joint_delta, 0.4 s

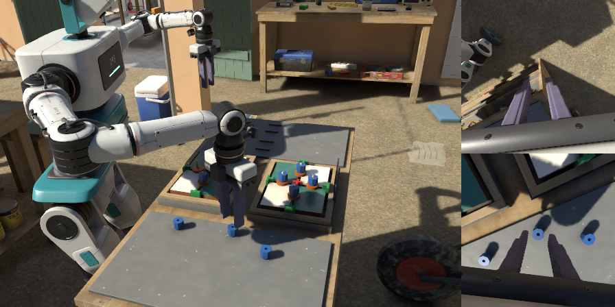R joints 86 59 -86 85 -92 91 -16, 502 -381 62, -1 0 -100, 68 -73 -1, 39. L joints 104 82 -95 113 95 -97 -6, 377 411 126, 0 0 -100, 60 80 0, 29. Torso joints 367. Camera 556 -1146 659, -6 87 -48, 100 4 -4

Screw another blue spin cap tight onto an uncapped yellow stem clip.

R475502494504486467515500
